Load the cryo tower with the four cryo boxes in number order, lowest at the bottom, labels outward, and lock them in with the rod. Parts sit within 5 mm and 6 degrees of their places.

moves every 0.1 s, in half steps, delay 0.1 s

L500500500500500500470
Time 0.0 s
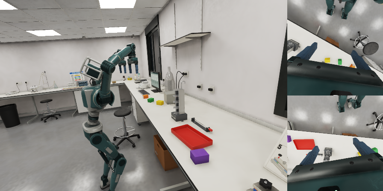C514 R476523545500600500447500585110e435503492 L441524616500600500447500585110e383505648

L497504508500502500500
L494512520500508500500
L490524540500514500500
L485532556500520500500
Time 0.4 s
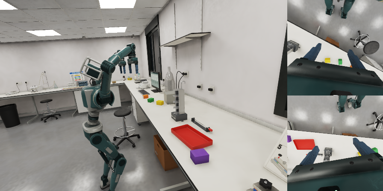C514 R476523545500600500447500585110e435503492 L440526619500600500450500587081e382505650

L479540572500526500500
L473548584500530500500e463530575
L472552589500530500500e458536575
L471552592501532502500e456538570
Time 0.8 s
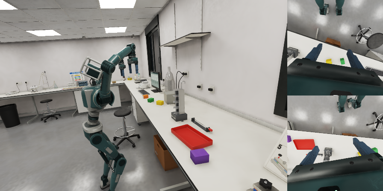C514 R476523545500600500447500585110e435503492 L435535634501600500468500595080e376511664

L471552592501532502500e448532558
L468550591500532500500e445534553
L465550590500532500500e445540553
L463552591501532502500e443536543
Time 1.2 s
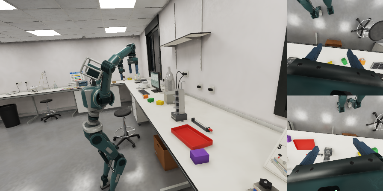C514 R476523545500600500447500585110e435504492 L429546654501600500491500600080e365518678

L463552589501530502500e443536538
L460548588500530500500e445546537
L458548589500530500500e447552537
L456550590500530500500e447554532
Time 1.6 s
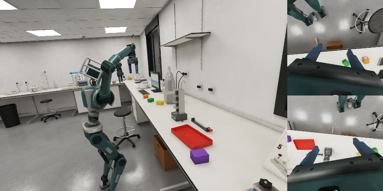C514 R476523545500600500447500585110e435503492 L420557672500600500513500599080e353527686

L455548586501530502500e449550527
L451546583501530502500
L450546581502530499500
L448548582502530499500
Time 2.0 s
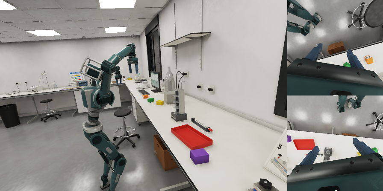C514 R476523545500600500447500585110e435503492 L410567691500600500535500594080e342538693

L448548582500530500500
L447550583500530500500
L445552579501530502500
L442550579501532502500e456534497
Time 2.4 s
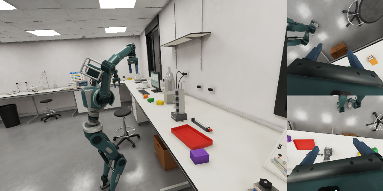C514 R476523545500600500447500585110e435503492 L399578708500600500554500584080e332549695

L441550577500532500500
L441550577502532499500
L440554575502534499500
L440554573502534499500
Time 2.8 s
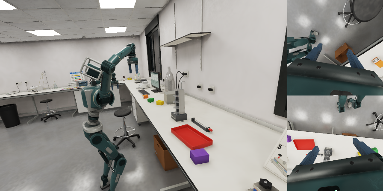C514 R476523545500600500447500585110e435503492 L386589724500600500572500569080e323557694

L441556570500534500500
L440558569501536502500
L440558569503536501500
L438558570502536499500
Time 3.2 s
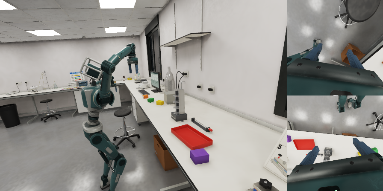C514 R476523545500600500447500585110e435503492 L373601739500600500587500549080e318563693

L437558568500536500500
L438560565500536500500
L444556560502534499500
L452548552502530499500
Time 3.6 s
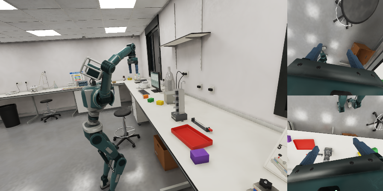C514 R476523545500600500447500585110e435503492 L359614753500600499597500524080e317565692

L464536541503524501500
L474526530503518501500
L486514518502512499500
L493506508
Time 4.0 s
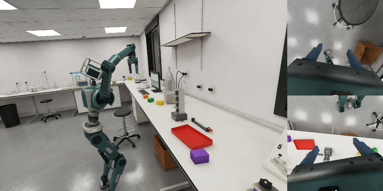C514 R476523545500600500447500585110e435503492 L352621761500600500600500509080e319566693

hold
hold
hold
B500500497
B502500489
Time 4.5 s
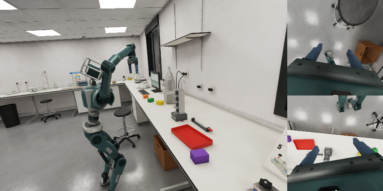C514 R476523545500600500447500585110e435503492 L352621761500600500600500507080e319566693

B504501478
B505502466
B506502455
B508502446
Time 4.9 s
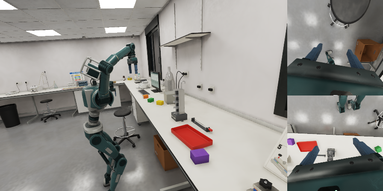C514 R476523539500600500453500588110e432503489 L367621763500600500600500500080e328566697

B510502438
L502500499 B511502431
B511502426
B512502422
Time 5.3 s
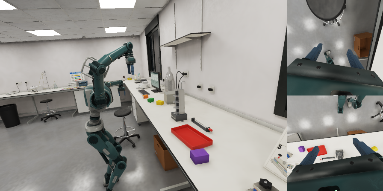C514 R472523522500600500471500596110e420503482 L408621763500600500598500481080e354566705

B512503420
B512503420
B512503420
B512502422
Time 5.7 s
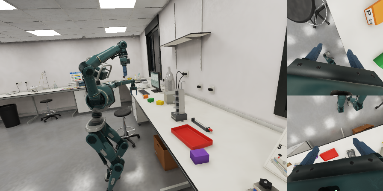C514 R462523502500600500494500600110e403503476 L456621751500600500591500459080e391566708

B511502428
B510502433
B509502441
B508502450
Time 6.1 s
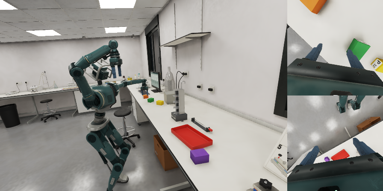C514 R450523487500600500515500599110e386503473 L497621732500600500580500440080e425566702

B506502459
B504501470
B503500481
B501500492
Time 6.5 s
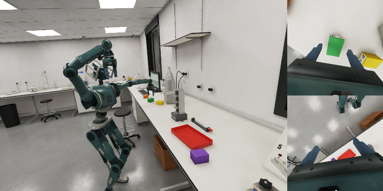C514 R443523480500600500526500597110e376503474 L516621718500600500573500432080e443566696

hold
hold
hold
hold
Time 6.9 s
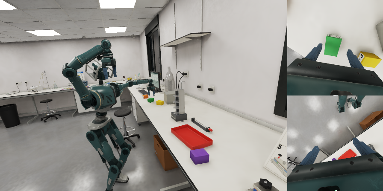C514 R442523480500600500526500596110e375503474 L517621717500600500573500431080e445566695

hold
hold
hold
L496512500
L489526501500498500500
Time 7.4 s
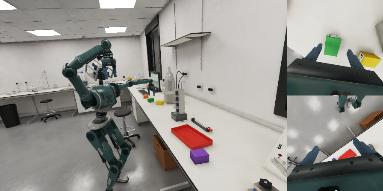C514 R442523479500600500526500596110e375503474 L517621717500600500573500431080e445566695

L486542502
L486554502500498500490
L492560502
L498558501
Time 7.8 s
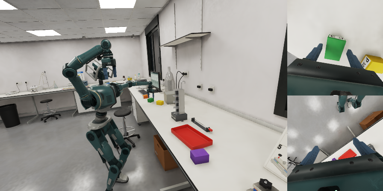C514 R442523480500600500526500596110e375503474 L514631718500600500574500432074e443568697

L500546500
L500532500
L500516500
L500506500
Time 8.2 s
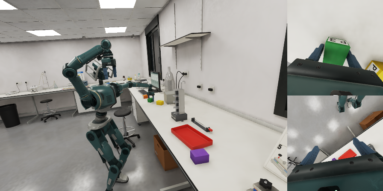C514 R442523479500600500526500596110e375503474 L514640718500600500574500432070e444569696

hold
L500500500500500500474
hold
hold
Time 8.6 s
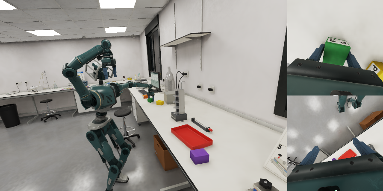C514 R442523479500600500526500596110e375503474 L514640718500600500574500432063e444569696

hold
hold
hold
L500494500
L500490500
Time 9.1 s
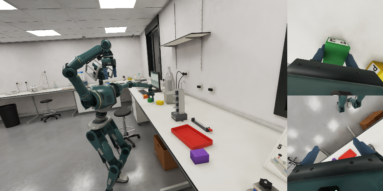C514 R442523479500600500526500596110e375503474 L514640718500600500574500432056e444569696

L500484500
L500484500500496500500
L500488500498478501500
L500494500498456501500
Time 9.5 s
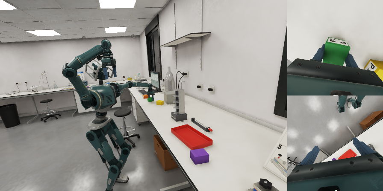C514 R442523479500600500526500596110e375503474 L514637718500600500576500434056e443569696

L500498500500428500500
L500500500501408502500
L500500500500398500500
L502500499500398500500
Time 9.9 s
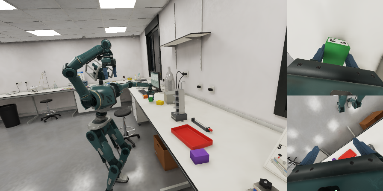C514 R442523480500600500526500596110e375503474 L514637718500600500599500484056e443569696

L500500500500396500500
L499498498500396500500
L500498500500398500500
L500500500500398500500e502494499
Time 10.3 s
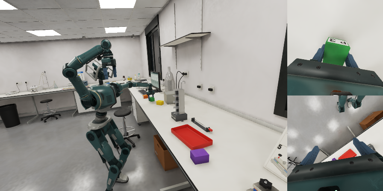C514 R442523479500600500526500596110e375503474 L514637718500600500583500556056e443569696

L500500500500416500500
L499502498500440500500
L500508500500466500500
L500514500
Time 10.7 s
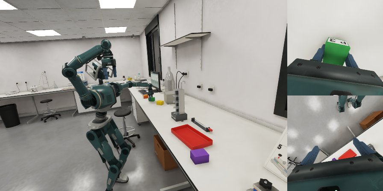C514 R442523479500600500526500596110e375503473 L514637718500600500541500591056e443568696

L500514500
L500510500500500500518
L500506500
hold
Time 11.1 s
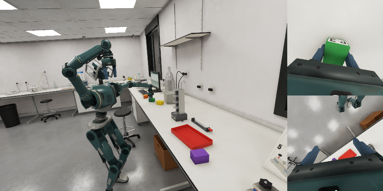C514 R442523479500600500526500596110e375503473 L514640718500600500539500592062e444569696

hold
L500498500499500498500
L498498501497500493500
L496498502492500484500
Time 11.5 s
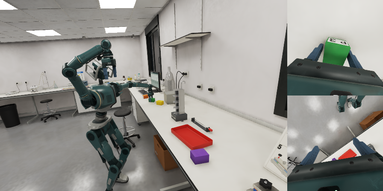C514 R442523479500600500526500596110e375503473 L514640718501600500539500592074e444569696

L496498502490500478500
L495498503488500475500e445512520
L496498502489500472500
Re501502502 L496498502488500470500e443520516
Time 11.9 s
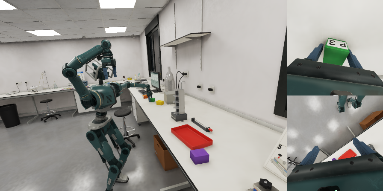C514 R442523479500600500526500596110e375503474 L513640718517598493539500592074e435570699

L496496502486500471500
L496498500486500471500
L495500503487500473500
L496498502489500472500
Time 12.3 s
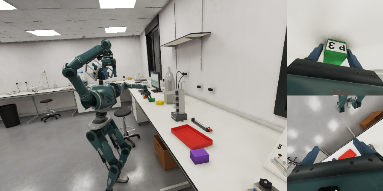C514 R442523480500600500526500596110e375503474 L512639718537591484539500592074e424574702

L496498502489500472500
L495498503487500473500
L495496503486500471500
L496498502489500472500
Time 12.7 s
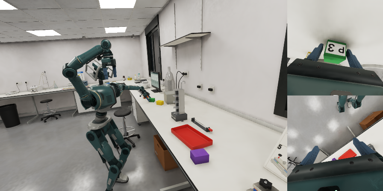C514 R442523479500600500526500596110e375503474 L512639719555580477539500592074e415577703

L496498502489500472500e468542493
L496498502488500475500
L496498502490500478500
L496498502491500482500
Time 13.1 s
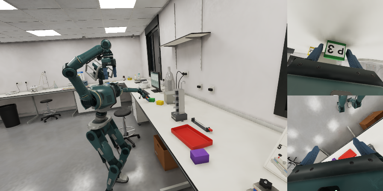C514 R442523480500600500526500596110e375503474 L511638719569566470539500592074e408585701

hold
L500500500498500496500
hold
L500500500500500500470
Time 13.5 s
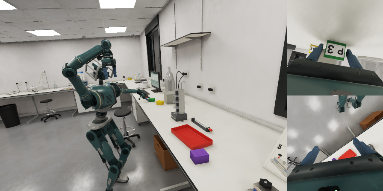C514 R442523479500600500526500596110e375503474 L510638719573560469539500592074e406589700

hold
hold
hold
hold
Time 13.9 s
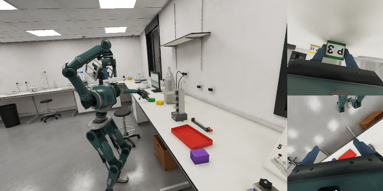C514 R442523479500600500526500596110e375503474 L510638719573560469539501592056e406589700

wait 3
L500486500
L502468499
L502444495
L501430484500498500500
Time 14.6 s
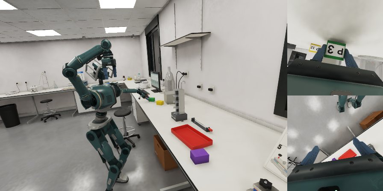C514 R442523480500600500526500596110e375503474 L510635719573560469539500592056e406588700

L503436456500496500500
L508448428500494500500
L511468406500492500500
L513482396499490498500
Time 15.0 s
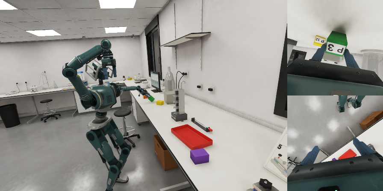C514 R442523480500600500526500596110e375503474 L511622711574561471536500593058e401583701

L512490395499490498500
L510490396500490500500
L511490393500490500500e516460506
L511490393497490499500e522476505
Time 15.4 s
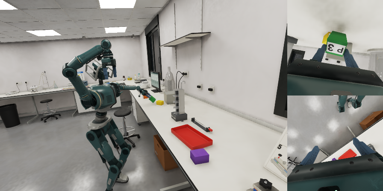C514 R442523480500600500526500596110e375503474 L514619689576561478529499596057e398574702

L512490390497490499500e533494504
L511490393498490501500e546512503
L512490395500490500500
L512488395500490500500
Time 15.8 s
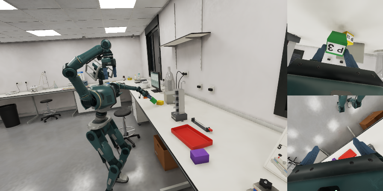C514 R442523480500600500526500596110e375503474 L517617666577561483522500598057e405573703

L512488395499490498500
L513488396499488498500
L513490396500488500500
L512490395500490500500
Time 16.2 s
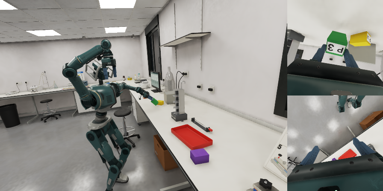C514 R442523480500600500526500596110e375503474 L519615644579560489515499599057e423573702

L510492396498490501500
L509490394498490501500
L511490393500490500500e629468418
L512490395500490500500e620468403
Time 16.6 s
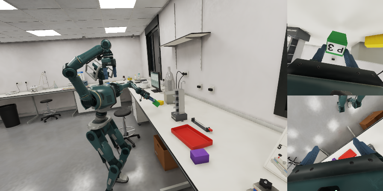C514 R442523480500600500526500596110e375503474 L522613621580560495507500600057e450567693

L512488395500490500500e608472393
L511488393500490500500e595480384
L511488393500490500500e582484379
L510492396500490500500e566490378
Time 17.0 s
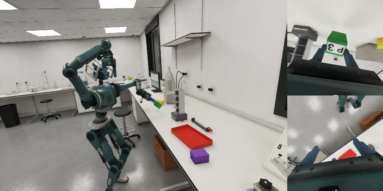C514 R442523480500600500526500596110e375503474 L525610599580560501499500600057e474561671

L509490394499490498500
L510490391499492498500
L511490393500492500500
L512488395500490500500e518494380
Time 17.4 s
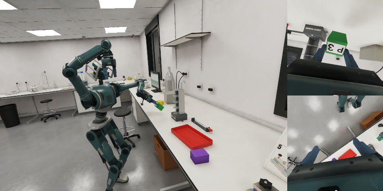C514 R442523479500600500526500596110e375503474 L527609576580560507491500600057e486560645

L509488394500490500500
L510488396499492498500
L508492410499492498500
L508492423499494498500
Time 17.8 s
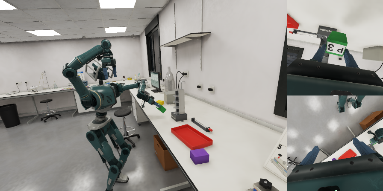C514 R442523479500600500526500596110e375504474 L530606554579560513483500599057e488560620

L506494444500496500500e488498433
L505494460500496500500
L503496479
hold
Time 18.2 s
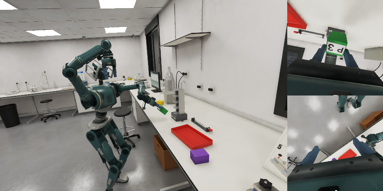C514 R442523479500600500526500596110e375503474 L531605541578560517479500598057e486561606

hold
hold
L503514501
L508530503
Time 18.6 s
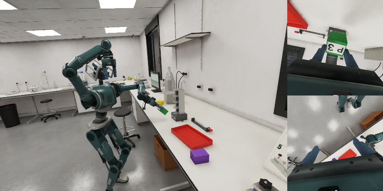C514 R442523480500600500526500596110e375503474 L531605540578560517479500598057e486561605

L512548503
L515558504
L514558502
L512550503
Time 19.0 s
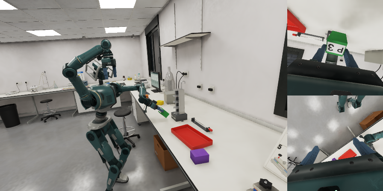C514 R442523479500600500526500596110e375503474 L533615541578561517479500598057e486567604

L504540500e498516492
L496530500
L486520498
L480516496
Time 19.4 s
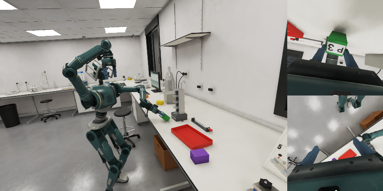C514 R442523479500600500526500596110e375503474 L535623541578560517479500598057e486571603

L475520494
L474522492
L477524493
L480526494
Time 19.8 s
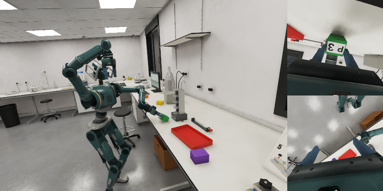C514 R442523480500600500526500596110e375503474 L531626540579559518478500598057e485573602

L480530494
L481532493
L483534493
L484534494
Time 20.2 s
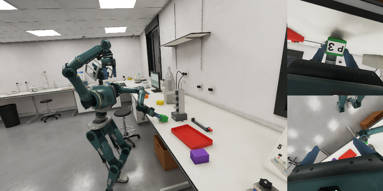C514 R442523480500600500526500596110e375503474 L527629539580557519477500597057e485575600

L488534494
L491532495
hold
L497518499
